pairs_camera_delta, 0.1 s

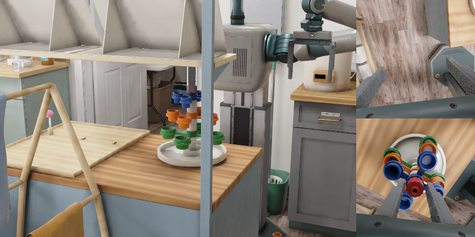R 50 -111 1798, 1 97 25, 5 -25 97, 45. L 475 -150 1784, 0 97 26, -91 -10 40, 128. Base. Camera 618, 0 -97 -26

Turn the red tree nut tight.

R: position x=+0 y=-1 z=+0 rotation rx=+0.0 ry=+0.1 rz=+0.0 | L: position x=+0 y=+0 z=+0 rotation rx=+0.0 ry=+0.0 rz=-0.1 | base forward=+0 left=+0 turn_left=+0.0
